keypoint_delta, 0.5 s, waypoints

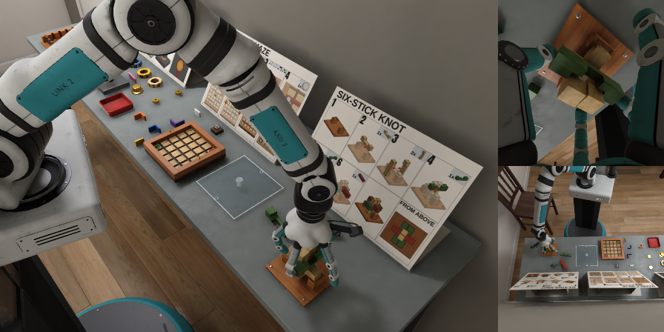R 129 779 526, 1 100 2, -93 1 -36, 88, tips 0 -57 146, 89 -29 145, 33 45 147, -25 35 146, -100 -32 140. Base. Camera 862, 0 69 72, 100 0 0

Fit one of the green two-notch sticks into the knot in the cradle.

R497511504487500494515499505t500506500i501500500m497490499r500500500l500500500 B500500500
